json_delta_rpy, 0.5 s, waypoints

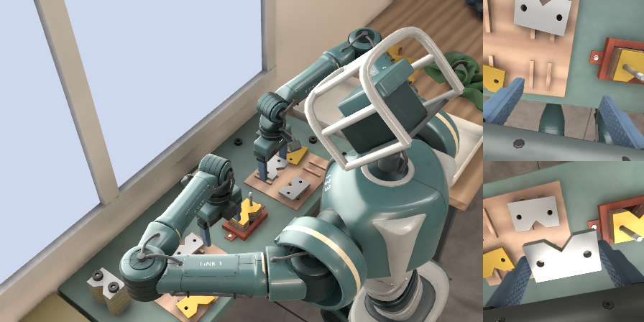R 394 -127 122, -1 0 -100, -2 100 0, 82. L 370 126 121, 0 0 -100, -9 -100 0, 95. Base. Camera -247 761 1220, 46 -54 -70, -79 -62 -4

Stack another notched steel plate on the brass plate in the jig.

{"right": {"position": {"x": 35.9, "y": 126.3, "z": 0.7}, "rotation": {"roll": 0.3, "pitch": -0.4, "yaw": -0.5}, "grip": 0.66}, "left": {"position": {"x": -34.2, "y": 153.8, "z": -58.9}, "rotation": {"roll": 0.5, "pitch": -0.2, "yaw": -5.7}}}
